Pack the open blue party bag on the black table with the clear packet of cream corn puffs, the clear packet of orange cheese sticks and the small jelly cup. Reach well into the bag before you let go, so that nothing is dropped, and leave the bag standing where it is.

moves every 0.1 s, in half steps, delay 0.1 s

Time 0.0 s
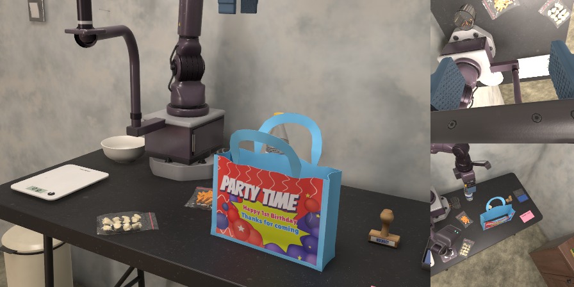C517 R513513519500600500451500413094e485479588

hold
R524510495
R557528487
R585540482
R600544481
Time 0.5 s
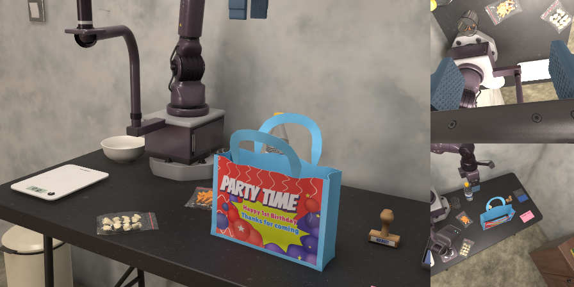C517 R521517517500600500451500413094e486480585

R604546479
R604550476500500500493
R597560472
R588574467498500499491
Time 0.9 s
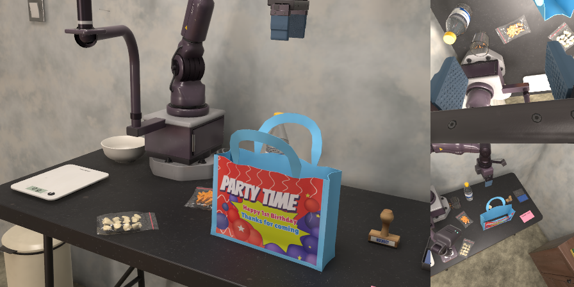C517 R543527513500600500451500413087e496484574

R576586464498500496500
R565596461496500492492
R564600460492500487500
R568598458486500478494
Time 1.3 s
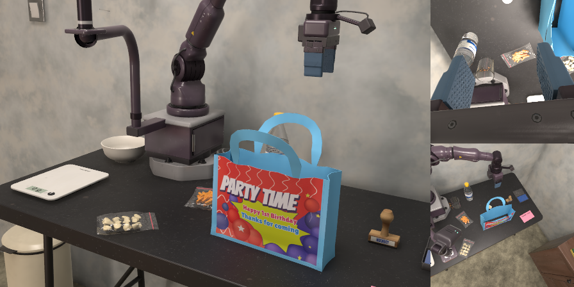C517 R559547505503600498451500413070e507493563

R572594456482500470500
R574592452480500463496
R566592457480500466500
R552594466484500474500
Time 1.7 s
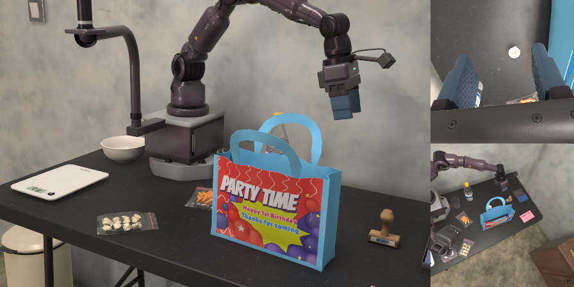C517 R575567495525596486451500413060e512500556

R524598480
R494600498504500505500
R463600517514500525500
R435596535522500541500
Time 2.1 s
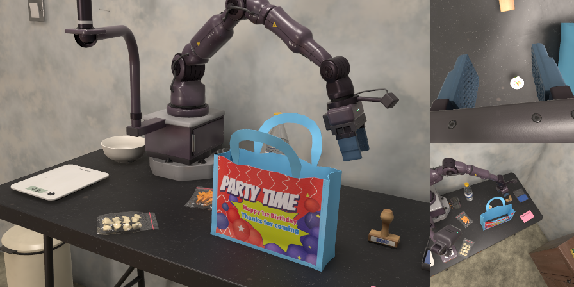C517 R578588493528595485451501413060e517509550

R418588544528500550500
R413582548530500554500
R420572546528500550500
R431558537524500542500
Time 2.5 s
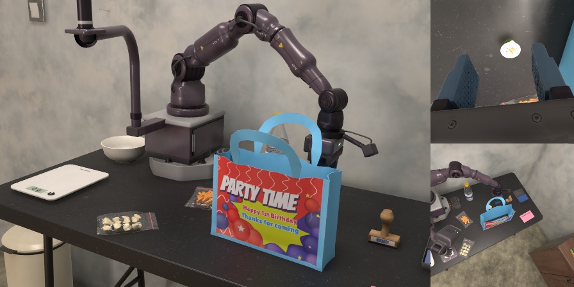C517 R561607503492600505451500413060e522517548

R448542527518500533500
R467526518512500521500
R483514510506500512500
hold
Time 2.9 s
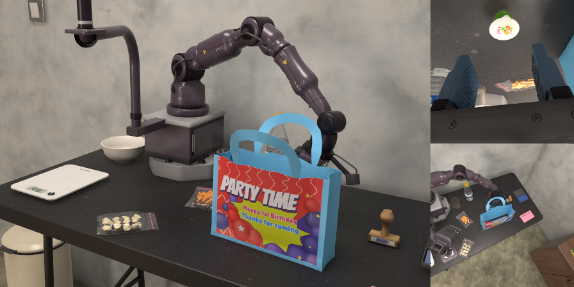C517 R551615508471594516451500413060e526524546

hold
R500504500
R498520499
R497538498
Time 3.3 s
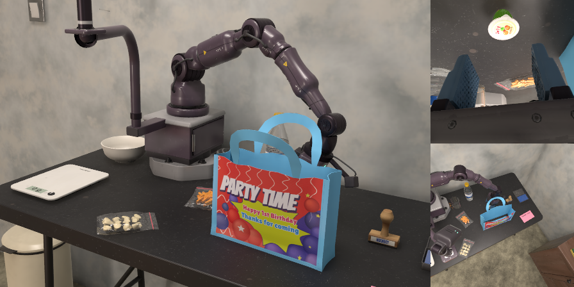C517 R551617508470594517451500413060e527525546

R497546498
R497546498
R497536498
R498526499
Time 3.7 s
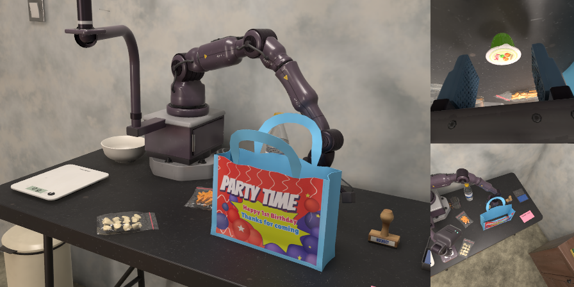C517 R550626508470594517451500413060e528531544

R500518500
R500512500
hold
hold
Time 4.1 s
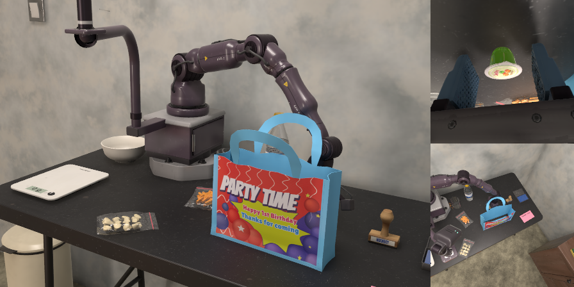C517 R550630508470594517451500413060e528534543

R502500501500500500473
hold
R500500500
hold
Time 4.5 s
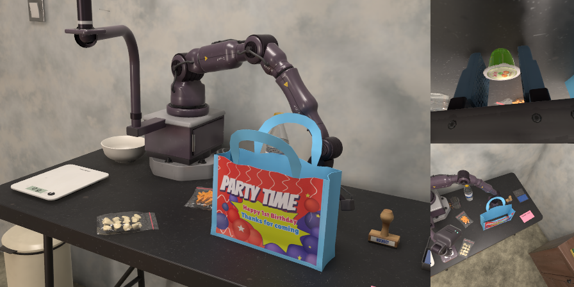C517 R550630508470594517451500413035e528535543

hold
hold
R500474503
R503446507
R505426511
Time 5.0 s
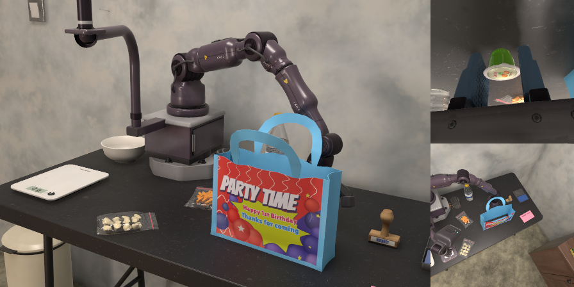C517 R550626508470594517451500413034e528533543

R502416514
R503404517
R503394520
R503384520501500498500
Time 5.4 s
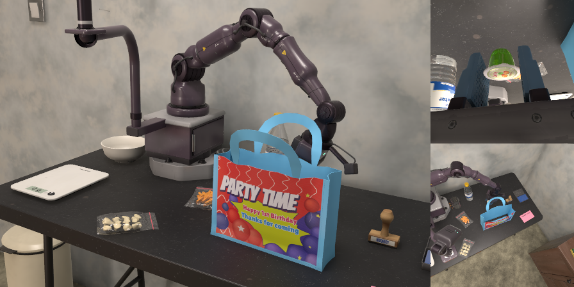C517 R551607511470594517451500413034e525519548

R501380516500502497500
R497380510498502496500
R496382505496502495500
R492388494496502492500
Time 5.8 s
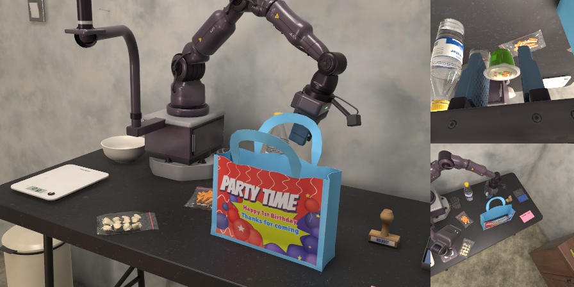C517 R551581514473595516450500413034e519504556

R487394481496504492500
R478408462496504495500
R471424444498502496500
R465450425
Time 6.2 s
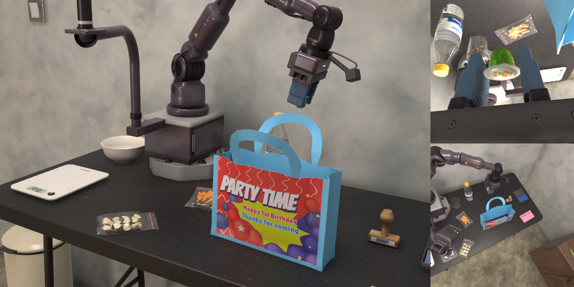C517 R547559508479597513448500415034e512497560

R461474410
R461500405
R464520407
R473542418499502502500
